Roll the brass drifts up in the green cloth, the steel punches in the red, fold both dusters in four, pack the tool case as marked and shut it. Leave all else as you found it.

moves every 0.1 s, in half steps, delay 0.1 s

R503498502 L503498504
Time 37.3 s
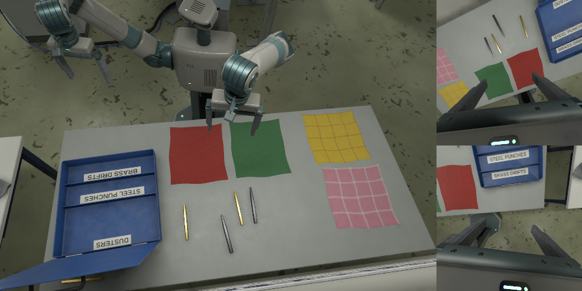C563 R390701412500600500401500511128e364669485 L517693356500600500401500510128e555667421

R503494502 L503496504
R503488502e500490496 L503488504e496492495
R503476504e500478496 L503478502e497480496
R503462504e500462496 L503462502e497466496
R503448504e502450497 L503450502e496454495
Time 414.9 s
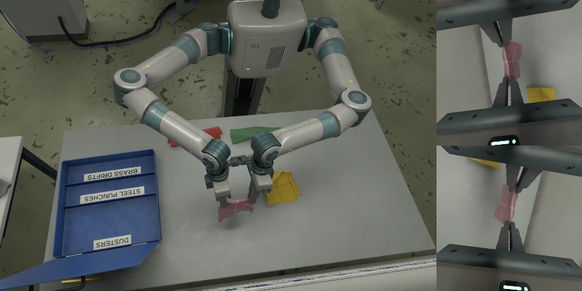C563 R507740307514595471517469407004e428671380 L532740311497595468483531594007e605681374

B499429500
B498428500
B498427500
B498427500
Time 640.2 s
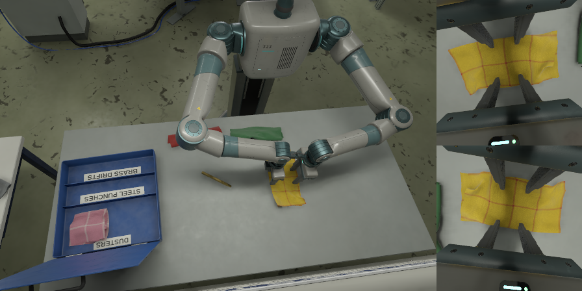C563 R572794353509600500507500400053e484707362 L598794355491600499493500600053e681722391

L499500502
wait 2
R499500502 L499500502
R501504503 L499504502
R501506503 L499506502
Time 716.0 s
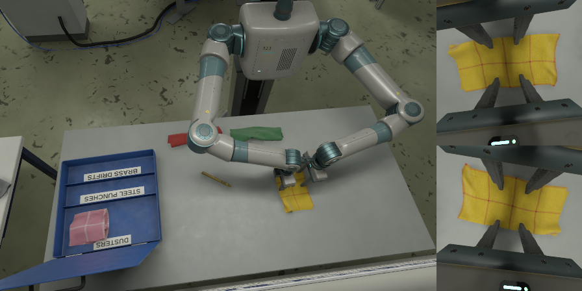C563 R581794348508600502519500402054e493709360 L606794353491600498481500598056e687713392

R499498502500500500503
R499498502500500500503
R499498502500500500497
hold
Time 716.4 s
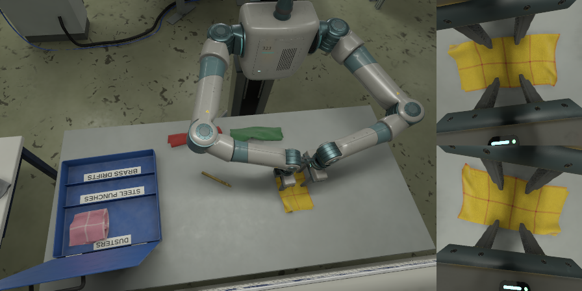C563 R581794347508600502519500402054e493709360 L606794353491600498481500598056e687713392

hold
R499500502 L499500502
R499504502 L499504502
R499506502 L499506502
R499508502500500500503 L499508502
R501510503 L499510502
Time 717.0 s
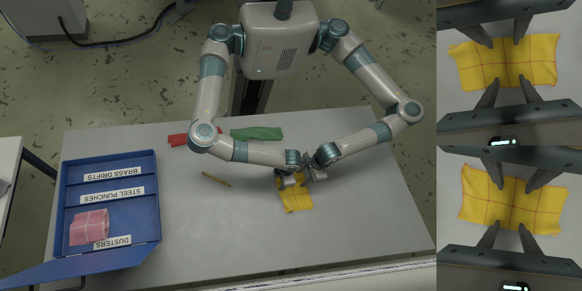C563 R581795347508600502519500402057e493709360 L606794353491600498481500598056e686713392

R499508502500500500497 L499508502
R499506502500500500493 L499506502500500500494
R498506503
hold
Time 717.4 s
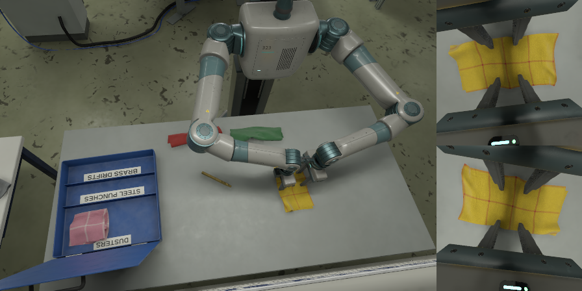C563 R581795347508600501519499402050e493710360 L606795353491600498481500598050e686713392

hold
R498506503503500499495 L499504502500500500495
R498504503
hold
hold
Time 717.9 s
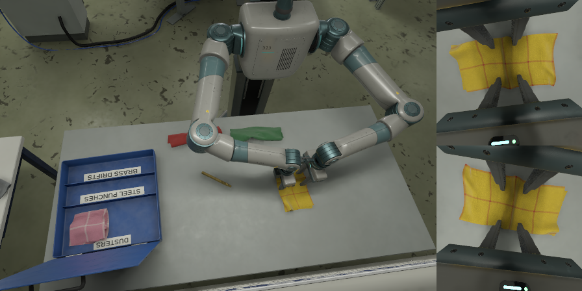C563 R581795347509600501519500402045e493710360 L606794353491600498481500598045e686713392

R498506503500500500494 L499504502500500500494
hold
R498504503
hold
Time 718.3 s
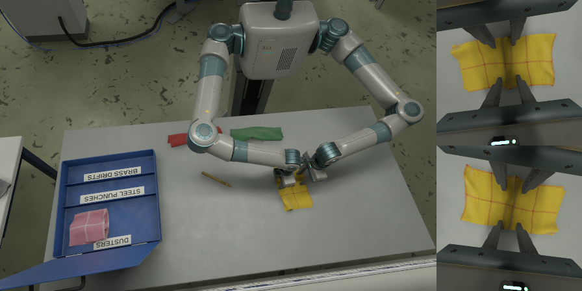C563 R581795347509600501519499402039e493710360 L606794353491600498481500598039e686713392

R498504503502500501495 L499506502500500500495
hold
hold
R498506503 L501504503
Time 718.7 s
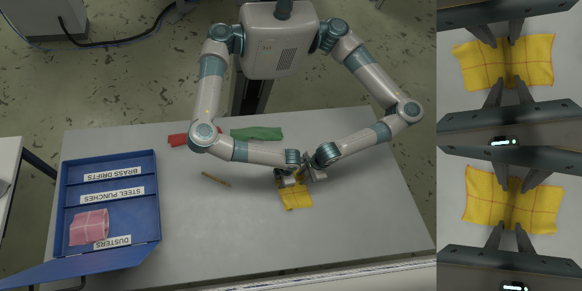C563 R581795347509600501519499402034e493710360 L606795353491600498481500598035e686713392

R498506503502500501494 L501504503500500500494
hold
L499506502
R498504503
R498504503501500498495 L499506502500500500495
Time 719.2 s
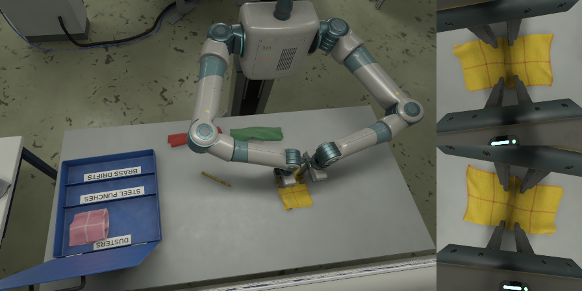C563 R581795347508600501519500402029e493710360 L606795353491600498481500598029e686713392

hold
R498506503 L501504503
hold
R498506503502500501494 L501504503500500500494
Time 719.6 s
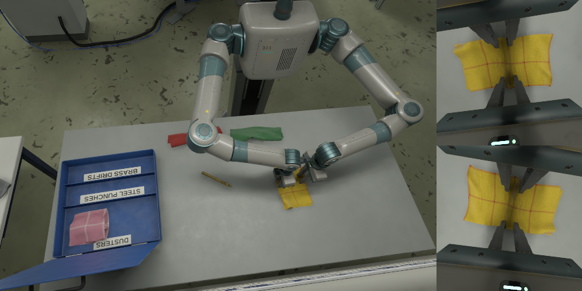C563 R581795347509600501519499402024e493710360 L606794353492600498481500598024e686713392

L499506502
hold
hold
R498506503502500501494 L499504502500500500494
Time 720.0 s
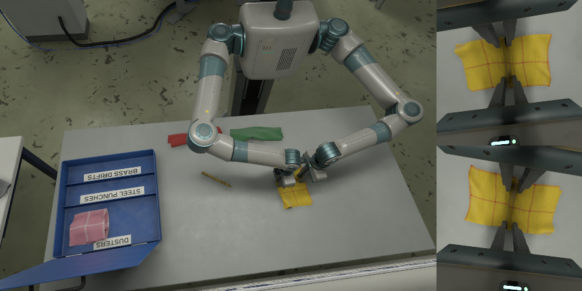C563 R581795347509600501519500402018e493710360 L606794353492600498481500598018e686713392

hold
L501506503
hold
R498506503500500500494 L501506503500500500494
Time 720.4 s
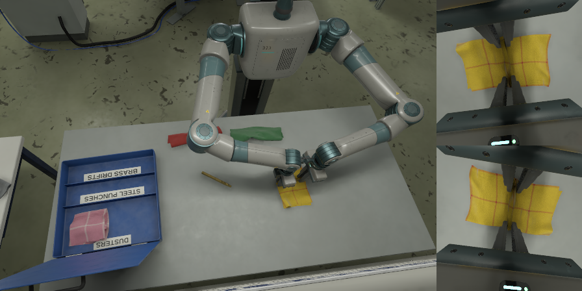C563 R581795347509600501519500402013e493710360 L606794353492600498481500598013e686713392

R498506503500500500493 L501504503500500500494
hold
L501506503
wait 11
L501504503
hold
L501506503
hold
R496504503
hold
R496506503
hold
hold
hold
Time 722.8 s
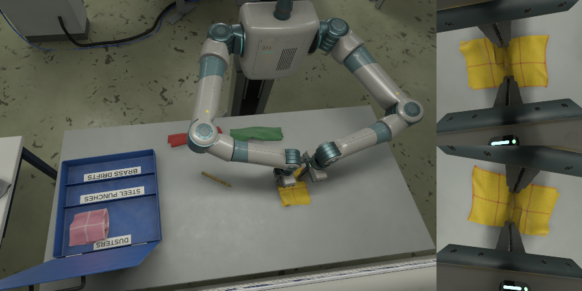C563 R581795347509600501519499402005e493710360 L606794353491600498481500598005e686713392

hold
hold
hold
hold
hold
hold
hold
hold
hold
hold
L501504503
hold
L501506503
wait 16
L501502503
R498502503 L501500503
R498500503 L501498503
R498496503 L501494503
R497492501 L501490503
R497488501 L499486502
R497484501 L499484502
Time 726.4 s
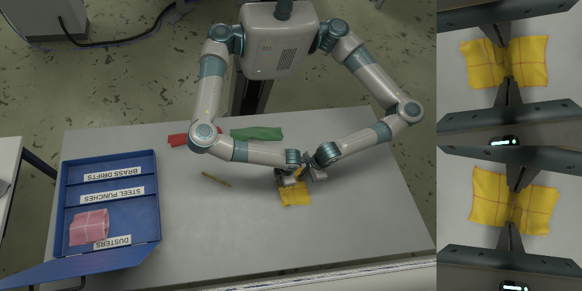C563 R581794347509600501519500402004e493709360 L606794352491600498481500598005e686713392

R498482503 L499482502
R498474503 L499476502
R499468502 L501468503
R497462501 L501462503
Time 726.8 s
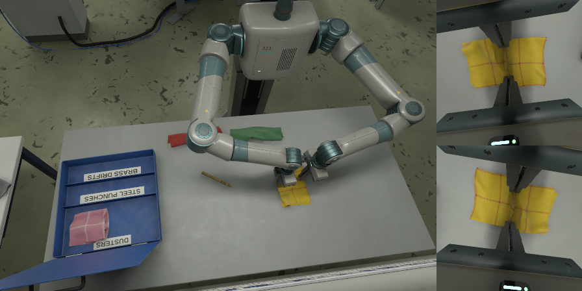C563 R581791348509600501519500402004e493708360 L606790352491600498481500598005e687711392

R499460502 L501460503
R499458502 L501458503
R499458502 L499458502
R497458501e498472499 L499458502
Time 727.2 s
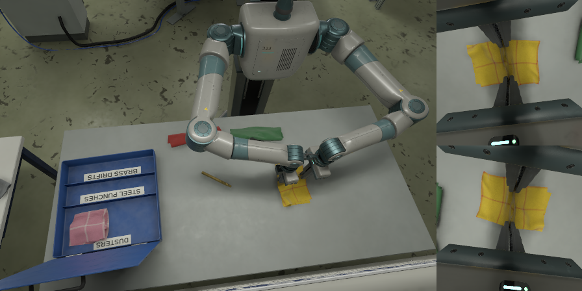C563 R581785348509600501519500402004e492704360 L606784352491600498481500598005e687708392

R497458501 L499458502e497472496
R499458502 L501458503
R499456502 L501456503
R499456502 L501456503
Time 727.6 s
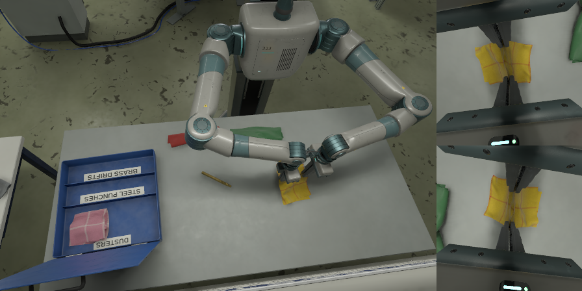C563 R581778347509600501519500402004e492699360 L606778352491600498481500598005e687704392

R498456503 L499454502
R499454502 L500452500500502500500
R497452501500502500500 L499452502
R499452502 L499452502
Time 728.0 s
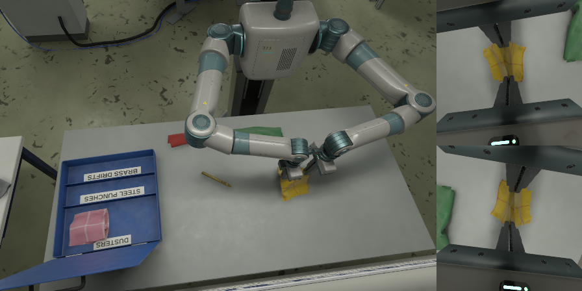C563 R581772347509600501519500402004e492696360 L606772352491600498481500598005e688700392

R498452503 L499452502
R498452503 L499452502
R498450503500502500500 L499452502
R498450503 L499450502500502500500
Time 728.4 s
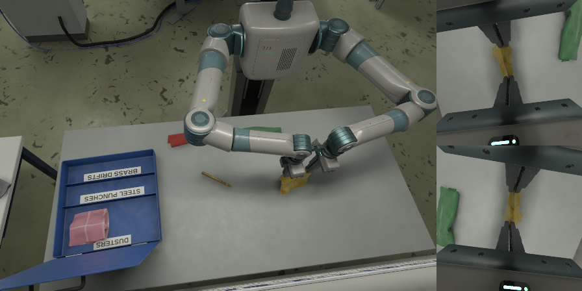C563 R581765348509600501518500402004e491692360 L606765352491600498482500598005e688696392

R495448504497502501500 L498448503498502499500
R494444506491502500500 L495446504492502498500
R492440507485502498500 L494440506485502498500
R491436509479502497500e484450507 L492436507479502497500e504454509
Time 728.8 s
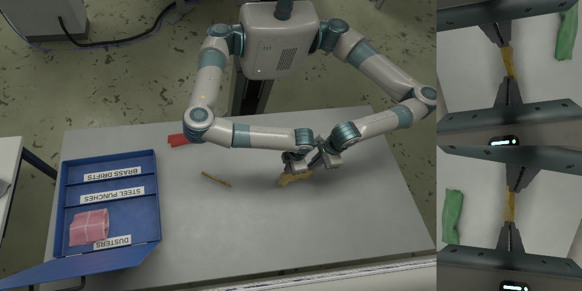C563 R581757348509600498517497401004e490687361 L605757352492600495483503598005e688692392

R490432510476502498500 L491434509476502498500e507456508
R490432510473502499500 L490432510474502497500e501452507
R490434510475502500500 L490436510474502497500
R489442508478502499500 L491444509479502497500
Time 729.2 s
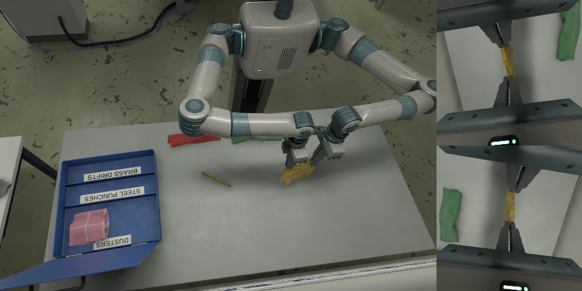C563 R579747349510598485516483403004e488678363 L604747353493598482484516597005e689685393

R492454507483500497500 L492456507483502497500
R493470505489500499500 L495470504
hold
hold
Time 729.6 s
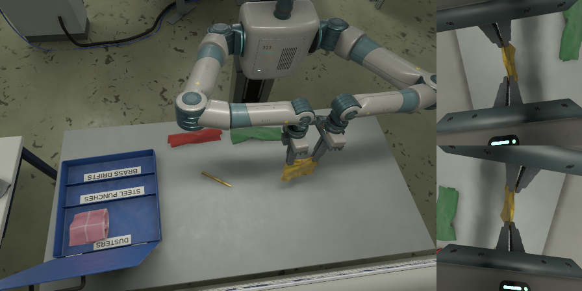C563 R578741350511597478515476404004e486674364 L603742354493597475485523596005e689681394

R499496502
hold
hold
hold
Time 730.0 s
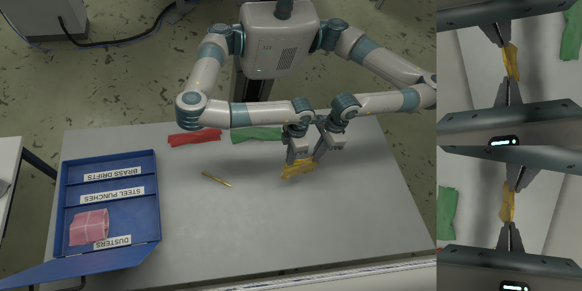C563 R578741350511597478515476404004e486674364 L603741354493597475485524596005e689681394

hold
hold
B500495500
B500486500
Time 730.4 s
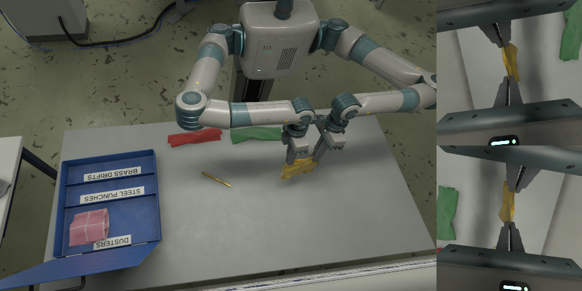C563 R578741350511597478515476404004e486674364 L603741354493597475485524596005e688681394

B499476500
B499467500
B499459499
B499451499
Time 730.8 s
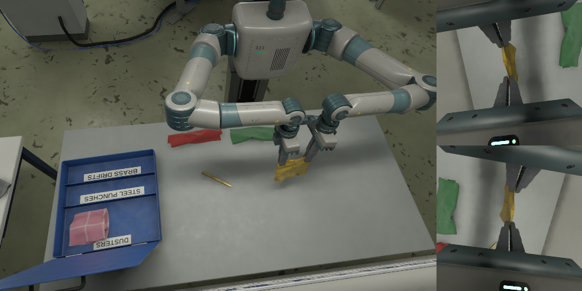C563 R565741349511597477515476404004e473674363 L590741353493597475485524596005e676681393

B498444500
B498438500
B498434500
B498430499
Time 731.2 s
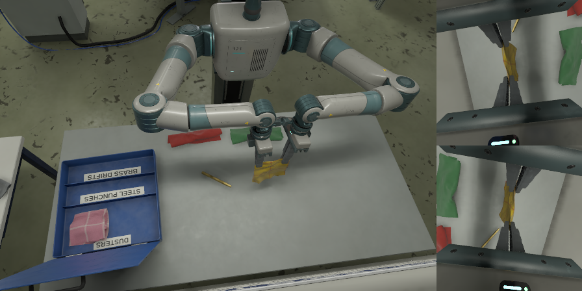C563 R541741346511597478515476404004e448674361 L566741351493597475485524596005e651681390

B498427499
B498426499
B498427499
B498428499
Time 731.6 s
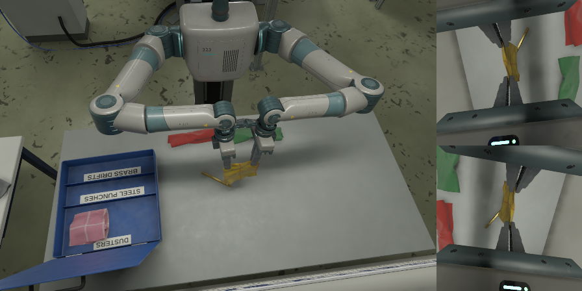C563 R510741343511597478515476404004e418674358 L535741348493597475485524596005e621681388

B498430500
L501498503 B498434500
B498440499
B498446499
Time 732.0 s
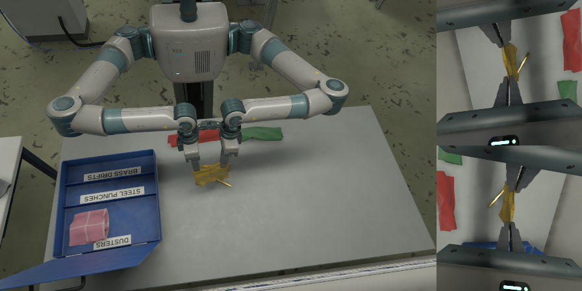C563 R482741341511597478515476404004e391674356 L507741345493597475485524596005e593681385

B498453500
B499460500
B499469500
B500478500
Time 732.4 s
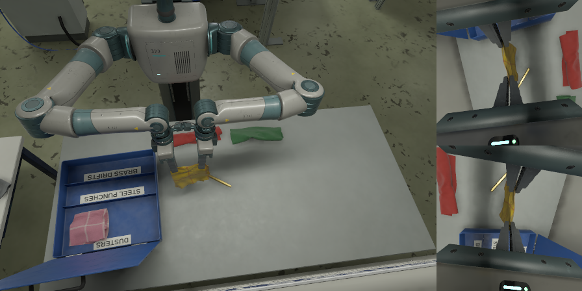C563 R465741340511597478515476404004e373674355 L490741344493597475486524596005e576681383

B500488500
hold
hold
hold
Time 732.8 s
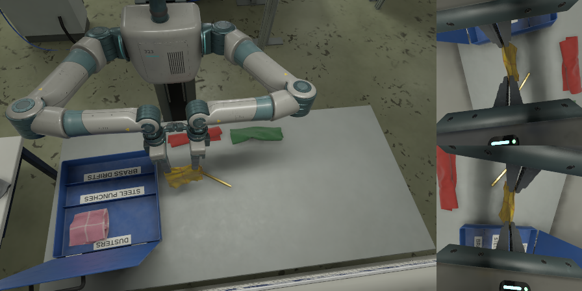C563 R462741339511597478515476404004e370674354 L487741343493597475485524596005e573681383

hold
hold
hold
hold
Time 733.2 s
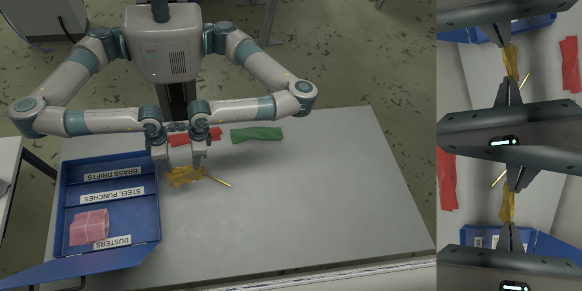C563 R462741339511597477515476404004e370674354 L487741343493597475486524596005e573681383

hold
hold
hold
hold
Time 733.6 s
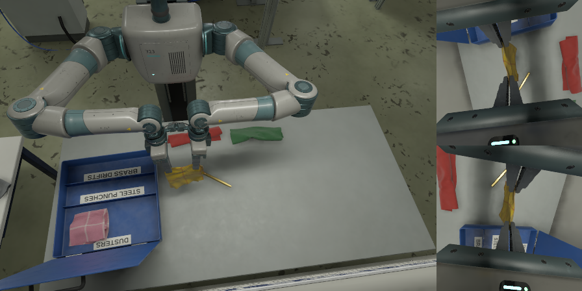C563 R462741339511597477515476404004e370674354 L487741343493597475485524596005e573681383

hold
hold
hold
hold
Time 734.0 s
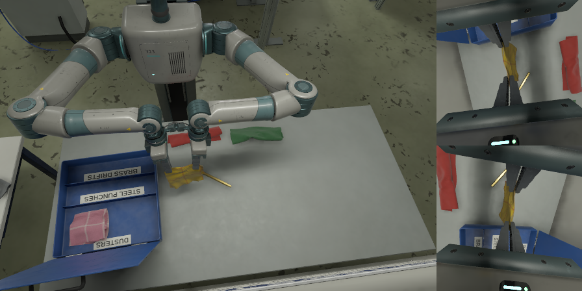C563 R462741339511597478515476404004e370674354 L487741343493597475485524596005e573681383

R486498492 L486498492
R471498482 L470498483
R450498467498500499500 L451498468498500499500
R433498456497498498500 L435498457496498500500
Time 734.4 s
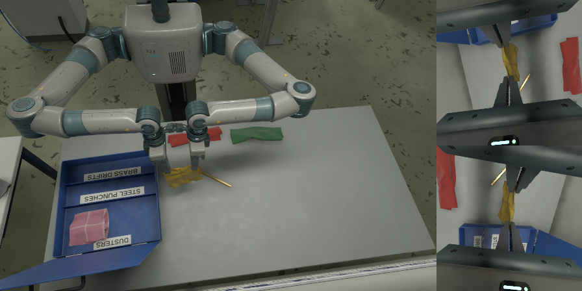C563 R460741337511597477515476404004e367675355 L484741341493597475485524596005e570681381

R424496448496498500500 L424498451
R420496446496498500500 L419496448496498500500
R420496446 L419496448496498500500
R420496446496500500500 L420496446496498500500
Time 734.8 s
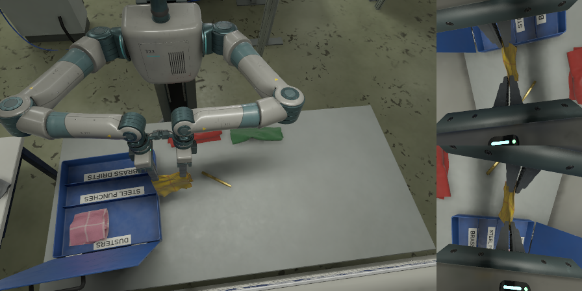C563 R448741329512596476516474405004e356677358 L473741333493596474485525596005e559681374

R419496443e436512524 L420498446496498500500
R419496443496498500500e440508526 L421498444496498500500
R419496443 L420498446496498500500e414498470
R419496443495498502500 L420496446496498500500e410496473
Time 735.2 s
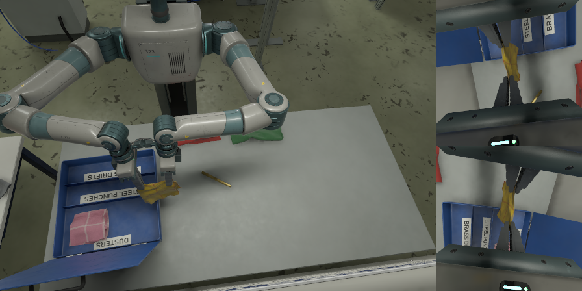C563 R436741320512596474516473405004e346679362 L460741325494596472484527595005e546681369

R421496444 L420496446494498499500
R421496444 L421496444
R421496444496500500500 L421496444494498499500
R421496444496498500500 L423498445
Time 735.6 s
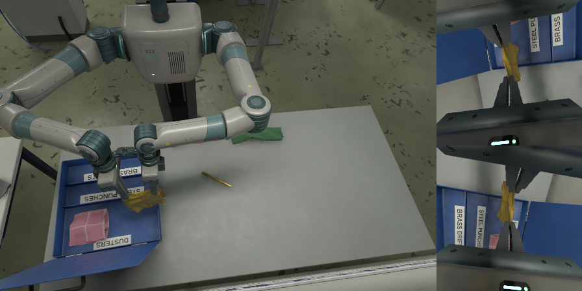C563 R424740312512596473517471406004e339680366 L448741316495595470483529594005e531680366

R424498444496498500500 L426500445495498502500
R431500443495498502500 L433502444495498502500
R450508442493500501500 L452508443493498501500
R470516442493500501500 L472516443493500501500
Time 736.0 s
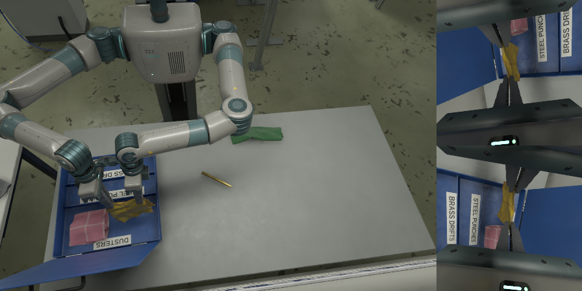C563 R412741303513595471518469407004e333683369 L437741308495595468482531594005e518682364

R490524444491500500500 L492524445491500500500
R504528447 L505530446491500500500
R509534450491500500500 L510536449491500500500e486524497
R509538455491500500500 L513540452491500500500
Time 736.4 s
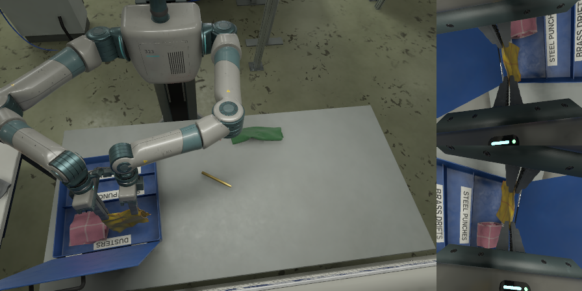C563 R412745294513594468518466408004e335686367 L436746299495593465482534592005e514685363

R507546463491500500500 L510546462491500500500
R508550470491500500500 L508550470491500500500
R506554476491500500500e509530491 L506556476491500500500
R507554479491500500500e508526493 L508556477491500500500
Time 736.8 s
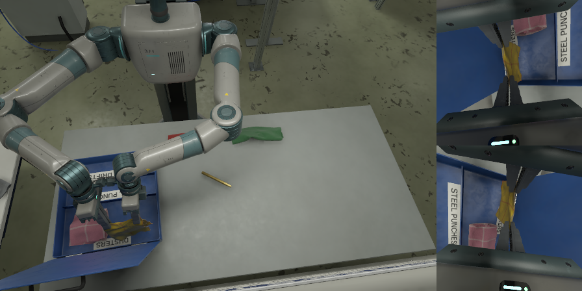C563 R412753288513592464518462409004e336690365 L437753293496592461482538591005e514689363

R506548476491500500500 L509548475491500500500
R507538474491500500500 L508538473492500498500
R507526467 L509528468492500498500
R507520467494502499500 L509520468494500499500
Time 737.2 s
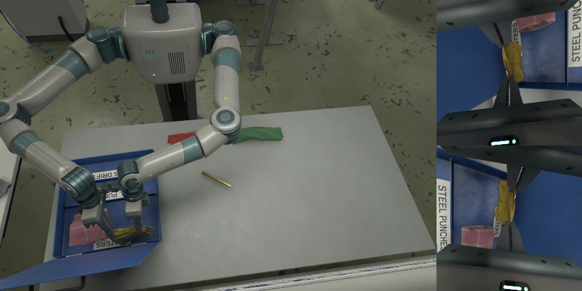C563 R413759284514591460518458411004e338693365 L438760289496590457483542589005e513694363

R506514469494502499500 L508514473494500499500
R506510476 L507510479
R505504487496500500500 L507504488
hold
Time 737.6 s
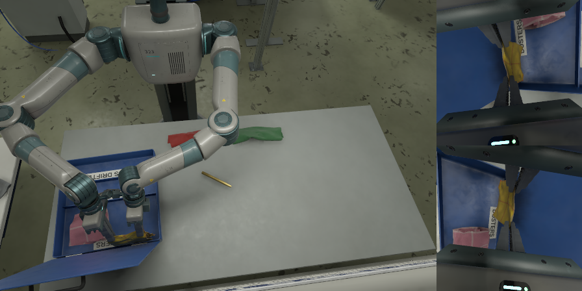C563 R414762280514590458517456412004e340695363 L439763284497589455483544588005e512696362

hold
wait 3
R503496502 L505498503
hold
hold
